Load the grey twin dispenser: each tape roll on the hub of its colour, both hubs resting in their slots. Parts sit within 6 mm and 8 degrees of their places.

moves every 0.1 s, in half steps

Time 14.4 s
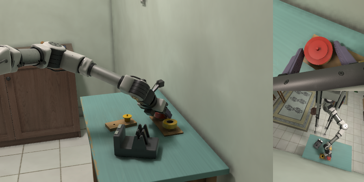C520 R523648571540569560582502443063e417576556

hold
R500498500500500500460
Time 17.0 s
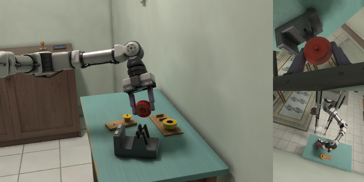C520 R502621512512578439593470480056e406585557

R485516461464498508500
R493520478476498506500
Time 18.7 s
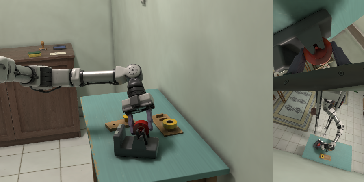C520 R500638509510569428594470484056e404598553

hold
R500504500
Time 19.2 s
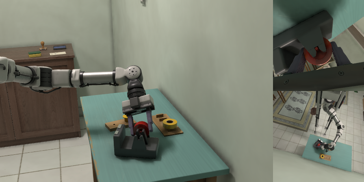C520 R500639509510569428594470484056e404599553

hold
hold
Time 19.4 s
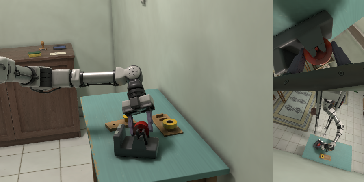C520 R500639509510569428594470484065e404599553

hold
R499488512
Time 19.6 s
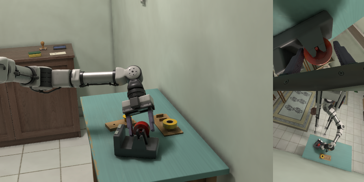C520 R500639509510569428594470484068e404599553

R494464532502502500500
R489450549510502497500
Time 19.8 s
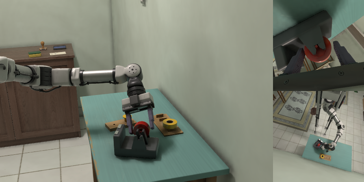C520 R500636511510569429594470484068e404597554

R485452551524502494500
R485464547536504494500
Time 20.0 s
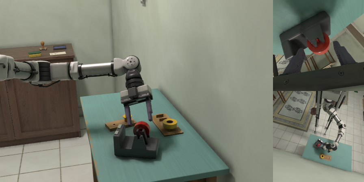C520 R499631517511574434593470481068e402592556

R483472543540504493500
R483482543542504493500
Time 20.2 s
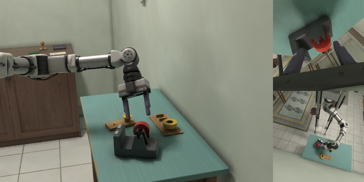C520 R497628521511582445592471475068e400586558

R479488545542504491500e471458516
R479492547540504491500e475466512
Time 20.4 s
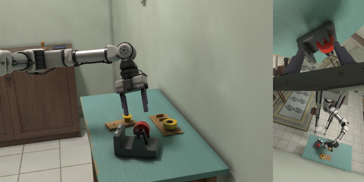C520 R495626526513589457591472470068e398581560

R477496550540504493500
R477498550540504493500
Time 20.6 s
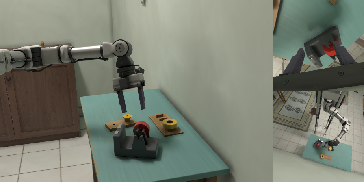C520 R493626531515594469590474465068e395578561

R477500550542504491500
R477504548542504491460
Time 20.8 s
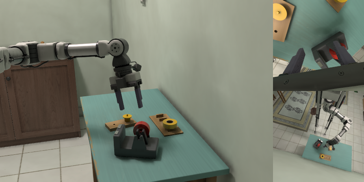C520 R490626536518597483589477460068e391574562

R479506547542504493460
R479508547540504493460
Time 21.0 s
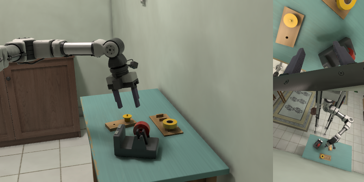C520 R488626541520598497587481455060e388571563

R481510545540504493464
R481512543540504491500
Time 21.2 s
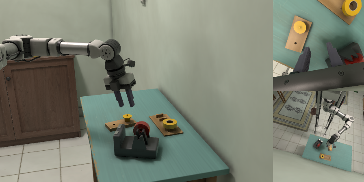C520 R486627546523597510586485452031e386568563

R482514539542504491500
R486514537542504493500
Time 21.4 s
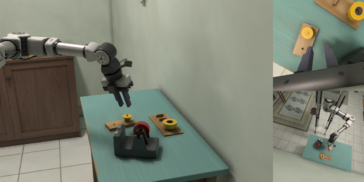C520 R484628550526594523585489449024e383567563

R490516533540504493500
R494516530538504494500
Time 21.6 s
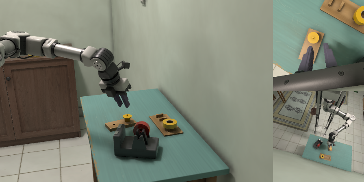C520 R483630553529589536584495446024e383565563

R498520526534504494500
R501518518524502494500
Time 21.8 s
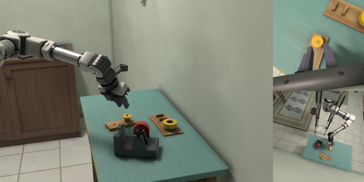C520 R483631556531583546583500444024e383565563

hold
R500502502
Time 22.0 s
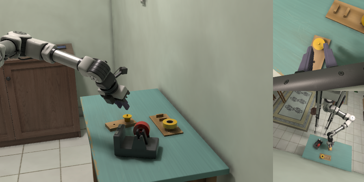C520 R483633557533580550583501444024e383566563

hold
hold
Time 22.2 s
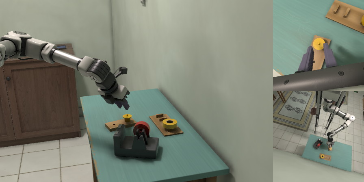C520 R483633557533580550583501444024e383566563

R507526518
R516550531502500500500
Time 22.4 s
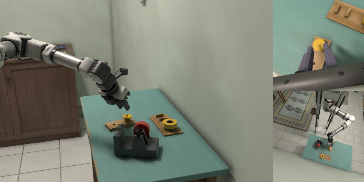C520 R484634558533580550583501444024e383567563

R518556533
R516538523
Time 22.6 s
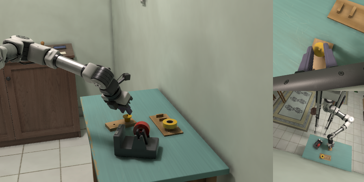C520 R486641562532580550583501444024e385570563

R509518513
R502506504
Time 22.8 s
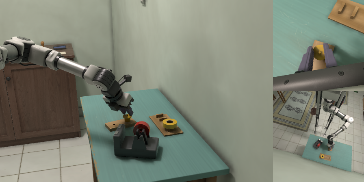C520 R487643563533580551583501444024e385572563

hold
R500500500500500500476
R500500500
hold
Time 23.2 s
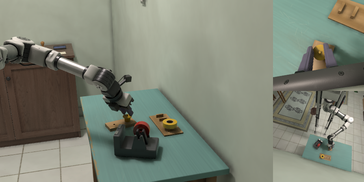C520 R487643563533580551583501444024e385572563

hold
hold
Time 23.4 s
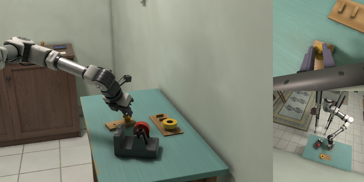C520 R487643563533580551583501444019e385572563

hold
hold
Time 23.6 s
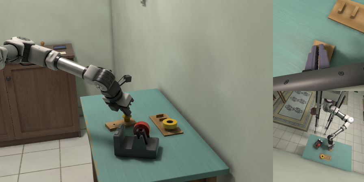C520 R487643563533580550583501444004e385572563

hold
R500496500
R502482500
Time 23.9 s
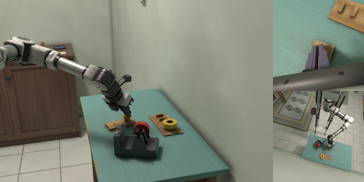C520 R487642563533580550583501444004e385572563

R506464498500502500500
R521458491500514500500
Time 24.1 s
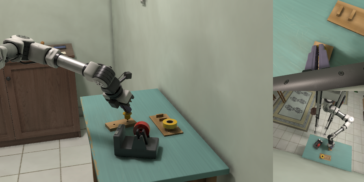C520 R487638563533580550582501443004e385570563

R537462484500526500500
R547470479500534500500
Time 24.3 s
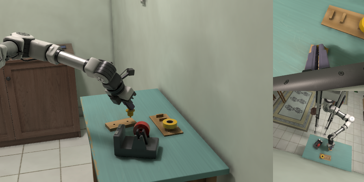C520 R492635561538580546576502435004e386567563

R549478479500538500500
R553484477498538500500
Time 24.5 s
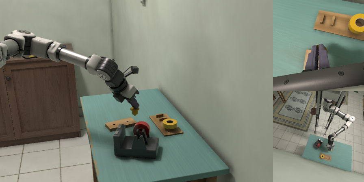C520 R497633559544580541566502425004e387565563

R556486474500538500500
R560488472500540498500e530480498
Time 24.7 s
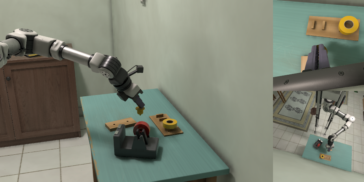C520 R502632556548581534556502417004e390564563

R560492472500540498500e530482498
R560494472498538500500
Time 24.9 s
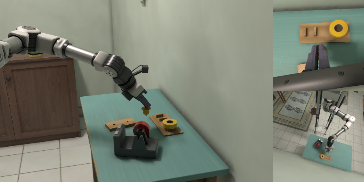C520 R509631553553580527544502410004e393562563

R560496472500538500500
R560498472500538498500
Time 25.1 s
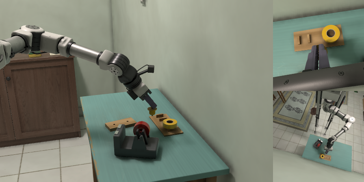C520 R515631550556581520531502405004e397561563

R556502472500538500500
R554506474500530500500
